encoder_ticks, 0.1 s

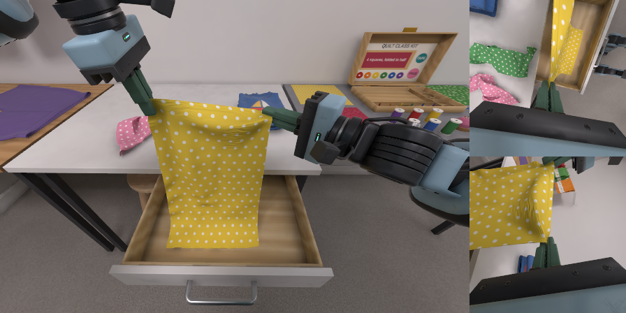R joints 106 53 -67 126 31 -26 -39, 563 -69 996, 65 76 -5, 3 5 100, 2. L joints 144 35 -76 93 104 -103 -29, 539 153 1024, 14 -14 -98, -99 2 -14, 2. Torso joints 266. Base. Head 0 42. Camera 240 0 1173, 74 0 -67, 0 -100 0
3258,2649,1291,3487,2405,1749,1609,2,3684,2445,1186,3105,3229,881,1715,2,266,0,0,2048,2048,2526

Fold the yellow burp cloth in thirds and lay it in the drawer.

3249,2632,1282,3445,2395,1771,1596,0,3668,2426,1178,3057,3212,885,1682,0,266,0,0,2048,2048,2525
